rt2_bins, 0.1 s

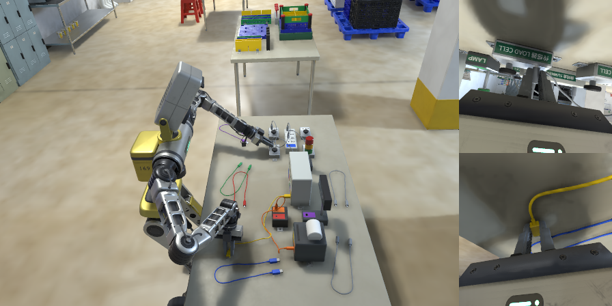R 290 -300 15, -4 -31 -95, 99 -12 0, 16. L 477 419 49, 81 0 -59, 1 100 0, 13. Base. Camera 442 -1187 1208, -10 79 -60, 99 8 -7

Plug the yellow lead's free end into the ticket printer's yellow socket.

0 129 129 135 128 128 130 255 128 128 128 128 128 128 255 128 128 128
